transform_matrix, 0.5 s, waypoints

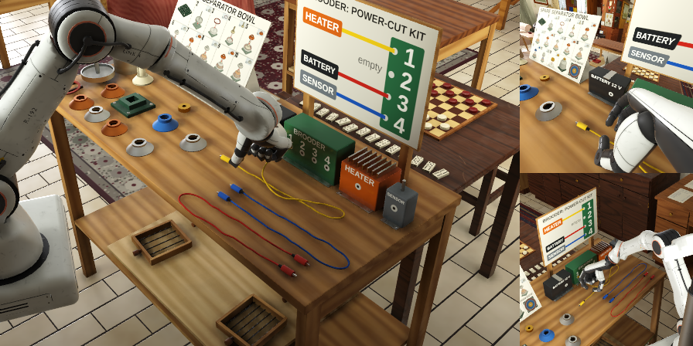R 641 208 46, -28 32 -90, 82 57 -5, 11, tips 24 44 154, 25 90 157, 9 61 105, -14 57 94, -30 56 84. Base. Camera 235 -1037 951, 27 76 -59, 94 -34 0
matrix: -0.498 0.819 -0.285 0.641 0.754 0.571 0.324 0.208 0.428 -0.054 -0.902 0.046; gripper: 0.011; thumb: 0.024 0.044 0.154; index: 0.025 0.090 0.157; middle: 0.009 0.061 0.105; ring: -0.014 0.057 0.094; little: -0.030 0.056 0.084
base: 0.000 0.000 0.000

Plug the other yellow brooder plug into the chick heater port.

matrix: -0.560 0.792 -0.243 0.641 0.721 0.610 0.329 0.207 0.409 0.009 -0.913 0.038; gripper: 0.010; thumb: 0.025 0.044 0.155
